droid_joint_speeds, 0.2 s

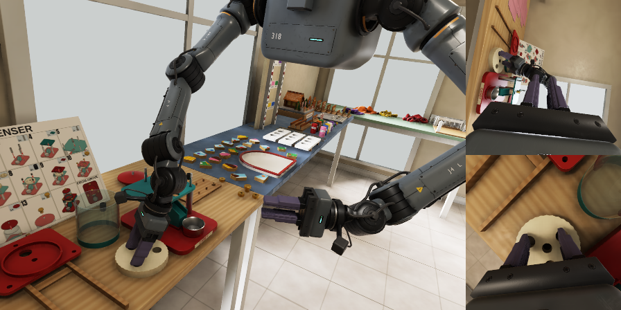R joints 47 3 -89 44 -36 -42 -53, 544 -59 32, 36 -12 -93, -30 -95 0, 57. L joints -5 58 -59 100 31 32 -49, 377 199 238, 70 -71 1, 0 0 100, 20. Torso joints 768. Base. Camera 844 502 550, -69 -63 -35, -70 70 12

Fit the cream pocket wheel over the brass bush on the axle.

[-0.03, -0.26, -0.02, -0.20, 0.04, -0.04, -0.04, 0.39, 0.00, 0.00, 0.00, 0.00, 0.00, 0.00, 0.00, 0.79, 0.000, 0.000, 0.000, 0.00]
